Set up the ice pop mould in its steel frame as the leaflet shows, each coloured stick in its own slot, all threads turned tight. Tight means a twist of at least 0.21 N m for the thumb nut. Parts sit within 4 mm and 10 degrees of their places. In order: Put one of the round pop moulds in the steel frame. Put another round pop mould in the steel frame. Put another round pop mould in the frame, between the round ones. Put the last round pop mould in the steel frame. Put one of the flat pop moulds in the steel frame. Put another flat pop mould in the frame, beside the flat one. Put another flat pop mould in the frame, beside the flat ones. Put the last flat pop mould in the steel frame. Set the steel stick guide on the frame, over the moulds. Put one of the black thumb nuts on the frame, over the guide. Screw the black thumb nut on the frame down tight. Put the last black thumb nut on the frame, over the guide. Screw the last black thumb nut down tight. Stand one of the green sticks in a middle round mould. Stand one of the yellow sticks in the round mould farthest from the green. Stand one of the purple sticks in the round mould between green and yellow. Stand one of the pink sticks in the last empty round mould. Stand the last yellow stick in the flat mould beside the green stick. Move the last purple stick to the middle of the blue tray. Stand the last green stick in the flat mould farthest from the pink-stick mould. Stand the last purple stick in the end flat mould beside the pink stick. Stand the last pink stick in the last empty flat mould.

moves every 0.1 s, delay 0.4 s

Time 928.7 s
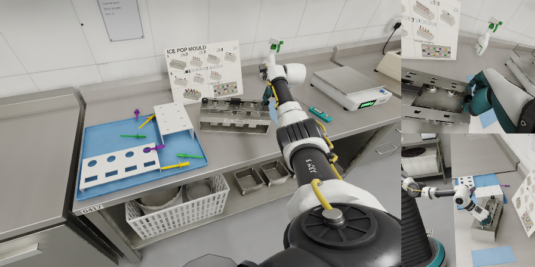C545 R571628435475597508532500595016t518525624i515568625m507543574r490540566l479539559e562588326 E466545

R514497495
R515497493i499495499
R515498489i499492499
R514498495i499489498
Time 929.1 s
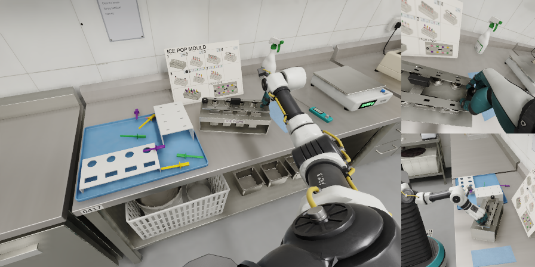C545 R569628429475596508532500595017t516526624i516572626m507543574r490540566l479539559e569591320 E466545

R511497507i500487498
R507497518i501490498
R499499517i500499500
R491500508i500503501
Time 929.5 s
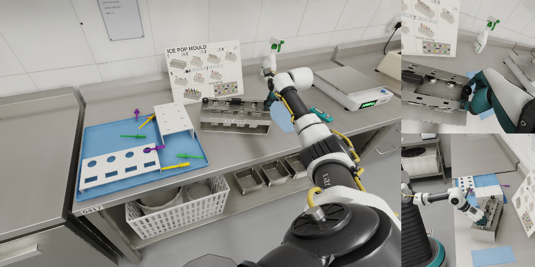C545 R575628427476597508532500595020t515525625i514576626m507543574r490540566l479539559e573589318 E466545

R487499502t501501500i500504501
R485499501t505503500
R484499503t508504500
R484500506t509507499
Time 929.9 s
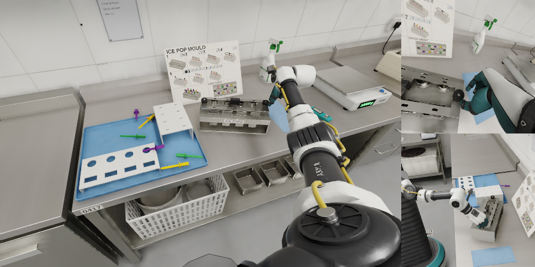C545 R578628434475597508532501595017t512523625i515565625m507543574r490540566l479539559e562584328 E466545

R486500502t510510499
R489499491t507512498
R492499479t503508499
R497498478t498500500
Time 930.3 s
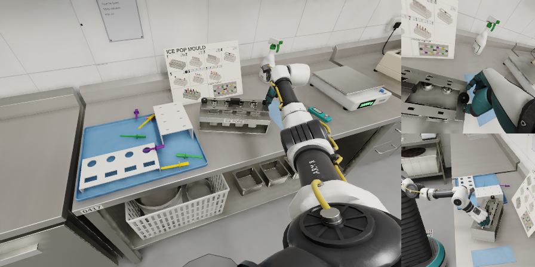C545 R573628435475597508532501595024t511517625i515568625m507543574r490540566l479539559e557584330 E466545

R504497485t496497501
R509497493t496496501
R512498495
R515497493
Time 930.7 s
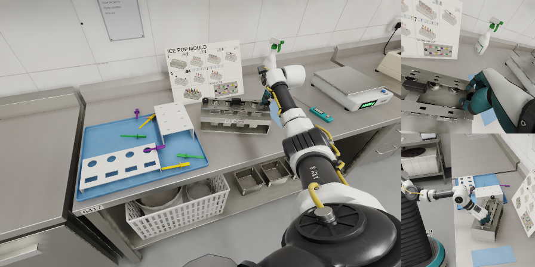C545 R569628430476597508532500595012t519529624i515568625m507543574r490540566l479539559e567591321 E466545

R516497490i499493499
R514498494i499489498
R511498505i500487498
R507497516i500489498
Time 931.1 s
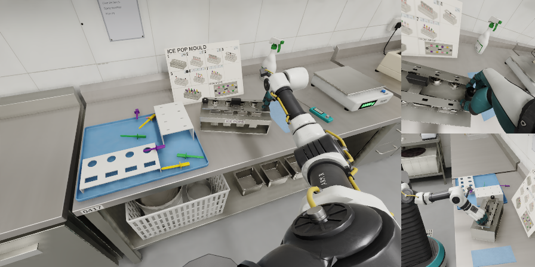C545 R572628428475596508532500595020t515525625i516575626m507543574r490540566l479539559e572590319 E466545

R501498518i500498500
R492499510i500503501
R487500502i500504501
R486500500t505504499
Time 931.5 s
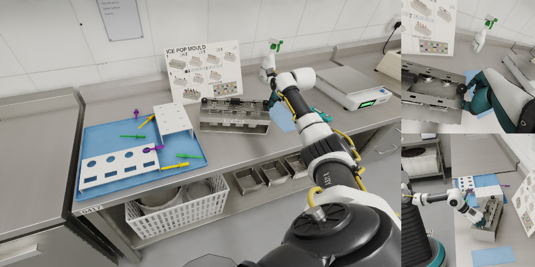C545 R577628430475596508532500595016t515524625i515566625m507543574r490540566l479539559e566587324 E466545

R485500502t507505500
R485500506t509507500i500501500
R486499504t509510499
R488499493t507513499
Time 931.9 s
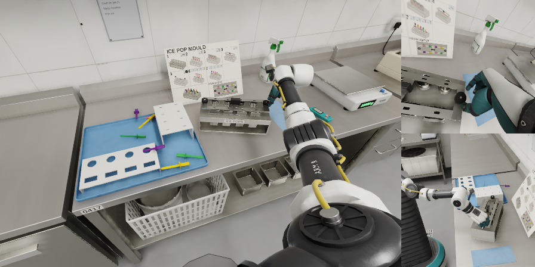C545 R576628434476597508532501595021t509520625i515568625m507543574r490540566l479539559e561585328 E466545

R491499481t503511498
R493499477t499501500
R496497484t497496501
Rt496495501
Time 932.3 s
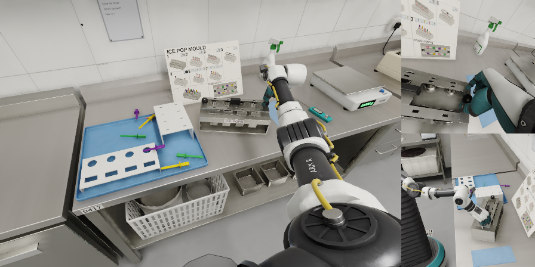C545 R571628435475597508532500595018t518524625i515569625m507543574r490540566l479539559e560587327 E466545

hold
R499498498
Ri499497500
Ri499497499
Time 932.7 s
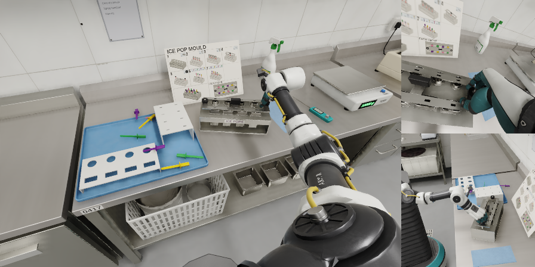C545 R568628429476597508532500595016t517527624i515571626m507543574r490540566l479539559e567592321 E466545

hold
Ri500496499
R504498497
R509497497
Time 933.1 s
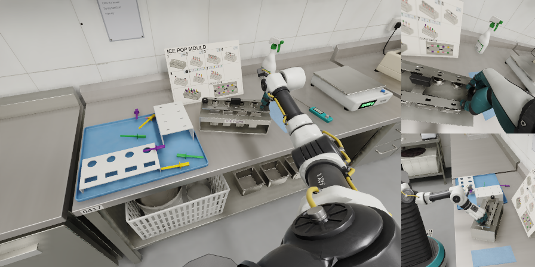C545 R568628429475597508532500595017t515525625i515570626m507543574r490540566l479539559e568591320 E466545

R513497496
R515497494i499496500
R517498491i499495499
R517498489i499491498
R514498496i499487498
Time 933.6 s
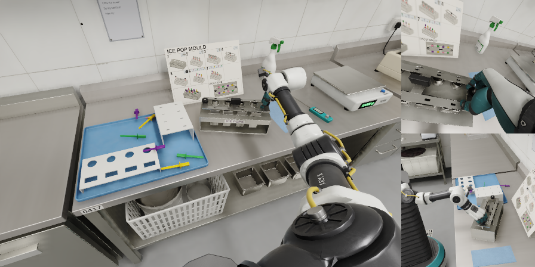C545 R570628429475596508532500595017t515525625i516570626m507543574r490540566l479539559e569591320 E466545

R509497508i500487498
R505497518i501492498
R497499516i500502500
R490500507i500505501
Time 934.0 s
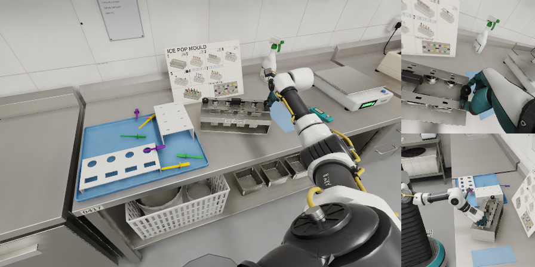C545 R576628427475597508532500595019t515525625i514573626m507543574r490540566l479539559e573589318 E466545

R487499501
R486500501t506503500i500503501
R485500503t508504500
R484500506t510507500
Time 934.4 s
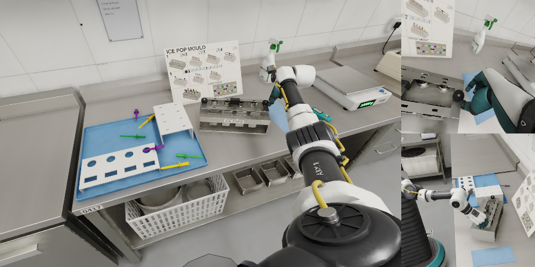C545 R577628434475597508532501595017t511523625i515564624m507543574r490540566l479539559e562584328 E466545

R486500501t510510499
R489499490t507512499
R493499479t502507499
R496498478t498499500
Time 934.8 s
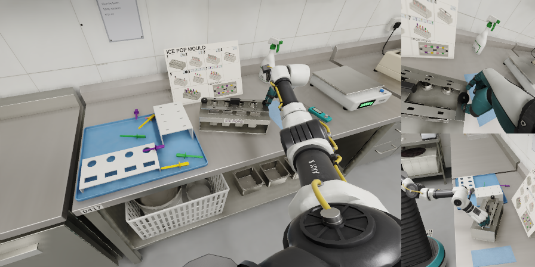C545 R573628435475597508532501595024t511517625i515569626m507543574r490540566l479539559e557584330 E466545

R503496486t496497500
R509497494
R513498496t498498500i499496499
R514497493
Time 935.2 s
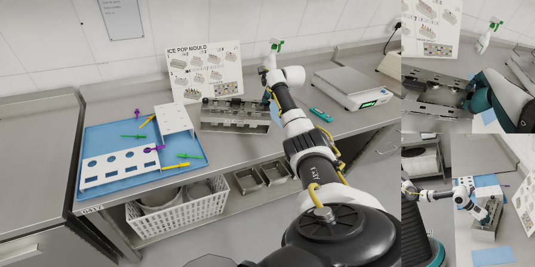C545 R569629430476597508532500595013t519529624i515569626m507543574r490540566l479539559e567591321 E466545

R515497489i499492498
R514498493i499489498
R511497505i500487497
R507497517i501490498
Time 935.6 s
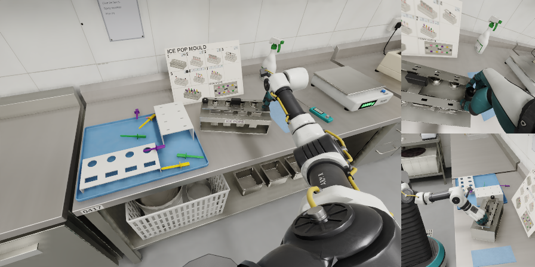C545 R572628428475596508532500595019t515525624i516575626m507543574r490540566l479539559e571590319 E466545

R500498518i500498500
R492500509i500503501
R488499502i500504501
R486499501t504504500i500503501
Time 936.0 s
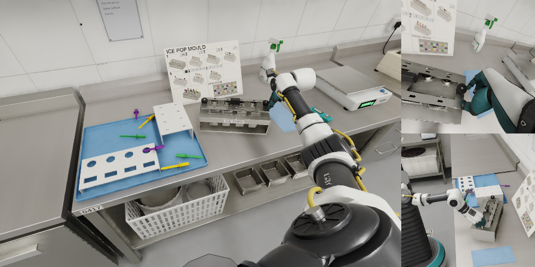C545 R577628430475596508532500595015t515525624i515566624m507543574r490540566l479539559e565587325 E466545

R485500503t507505501
R484500506t508507500
R486500504t509510500
R488500493t507513499
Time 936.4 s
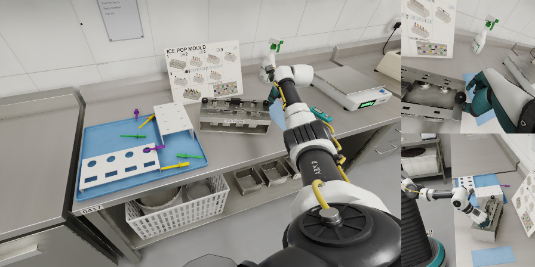C545 R576628434476597508532501595020t510521624i515568625m507543574r490540566l479539559e561585328 E466545

R492499482t504511499
R495498476t499502499
R502496483t497497500
R507497491t496495500
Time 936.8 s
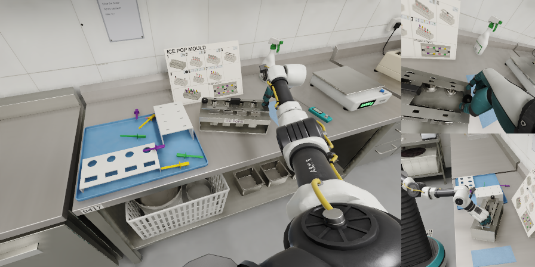C545 R571628435475597508532501595018t517523625i515569626m507543574r490540566l479539559e560587328 E466545

R511498495
R514498494i499495499
R516498491i499492498
R515498491i499489498
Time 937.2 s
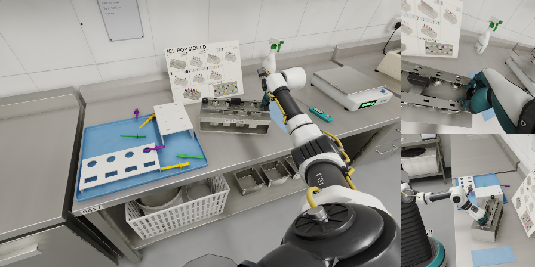C545 R569628429475596508532500595016t517527624i516572626m507543574r490540566l479539559e568591320 E466545

R512498501i500487498
R508498513i501488498
R502498519i500496499
R494499513i500503501
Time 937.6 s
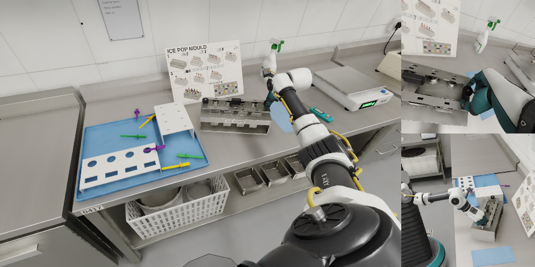C545 R575628427475597508532500595020t515525624i515576626m507543574r490540566l479539559e574589318 E466545

R488499504
R487499501
R485499502t507504500i500502500
R484499505t508506500i500501500
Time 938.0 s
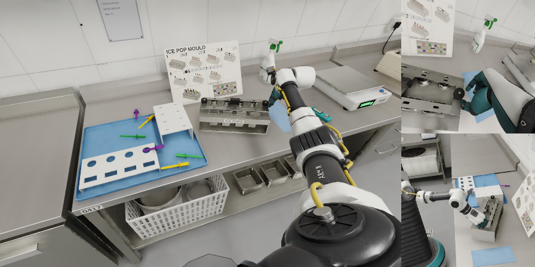C545 R578628433475596508532501595016t514523624i515564624m507543574r490540566l479539559e562584328 E466545

R485500505t510509500
R487499497t509512499
R490499486t505512499
R493499477t500503499
